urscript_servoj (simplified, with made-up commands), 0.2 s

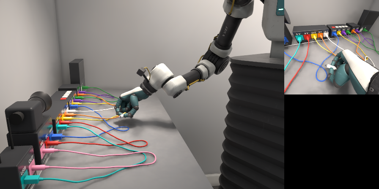R joints -25 31 110 -13 -56 109, 358 -427 811, 46 15 -87, 31 -95 0, 0, tips 18 36 106, 18 57 108, 7 44 62, -10 41 56, -22 41 51. Torso joints 384. Base. Camera 775 292 1132, -56 -79 -26, -82 58 0
servoj([-0.4401, 0.5419, 1.9192, -0.2343, -0.9710, 1.8943])
rq_move(255)
set_thumb([0.018, 0.036, 0.106])
set_index([0.018, 0.057, 0.108])
set_middle([0.007, 0.044, 0.062])
set_ring([-0.010, 0.041, 0.056])
set_little([-0.022, 0.041, 0.051])
set_torso([0.384])
set_base([0.000, 0.000, 0.0000])

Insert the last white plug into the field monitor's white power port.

servoj([-0.4459, 0.5544, 1.9320, -0.2271, -0.9802, 1.9001])
rq_move(254)
set_thumb([0.020, 0.051, 0.097])
set_index([0.022, 0.041, 0.097])
set_middle([0.007, 0.045, 0.062])
set_ring([-0.011, 0.042, 0.055])
set_little([-0.021, 0.042, 0.050])
